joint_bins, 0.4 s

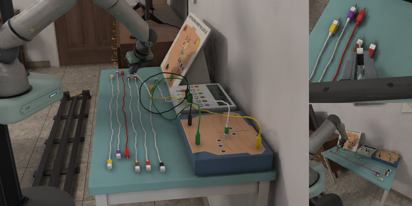R joints -18 51 36 96 13 50 67, 318 448 49, -54 31 -78, 50 86 -1, 11. Torso joints 443. Base. Camera 1130 -918 567, -42 82 -39, 89 45 -3

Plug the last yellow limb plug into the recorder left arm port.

123 125 117 109 152 106 169 0 128 128 128 128
